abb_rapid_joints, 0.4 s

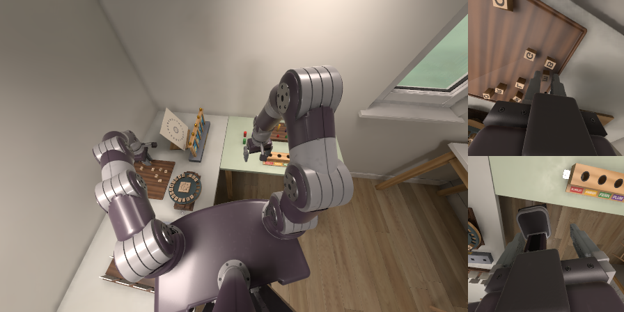R joints 4 6 36 112 0 25 -4, 357 -208 1009, 0 0 -100, 0 -100 0, 94. L joints 20 79 6 48 0 47 64, 565 375 834, -1 0 -100, 99 -11 -1, 24. Torso joints 788. Base. Camera 9 -15 1649, 50 -12 -86, -23 -97 0
T_ROB_R: MoveAbsJ [3.7,6.2,36.3,112.4,0.0,25.1,-3.8], vmax, fine, tool0;
T_ROB_R: g_MoveTo 94.0;
T_ROB_L: MoveAbsJ [20.1,79.3,5.8,48.4,-0.4,46.7,64.1], vmax, fine, tool0;
T_ROB_L: g_MoveTo 24.0;
Set_torso [788.4];
Set_base [0.0,0.0,0.0];

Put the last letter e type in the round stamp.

T_ROB_L: MoveAbsJ [20.2,78.9,5.8,48.6,-0.4,46.9,64.0], vmax, fine, tool0;
T_ROB_L: g_MoveTo 0.0;
Set_base [0.0,0.2,0.0];
